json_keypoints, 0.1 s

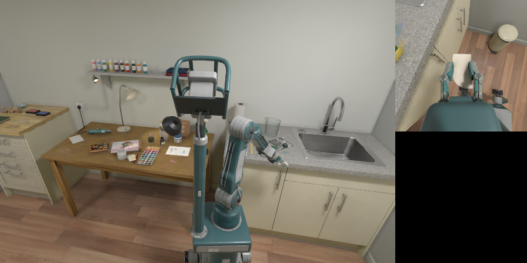R 282 -383 1012, 10 -76 -65, -99 -14 1, 29. Base. Camera -793 189 1806, 88 -3 -47, -3 -100 1
{"arm": {"points": [269.6, -292.5, 1089.4, 306.0, -379.9, 1011.8, 257.7, -386.8, 1012.2]}, "base": [0.0, 0.0, 0.000]}

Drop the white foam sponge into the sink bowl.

{"arm": {"points": [269.4, -293.0, 1089.3, 305.7, -380.4, 1011.6, 257.6, -387.2, 1012.0]}, "base": [-1.1, -55.7, 0.027]}
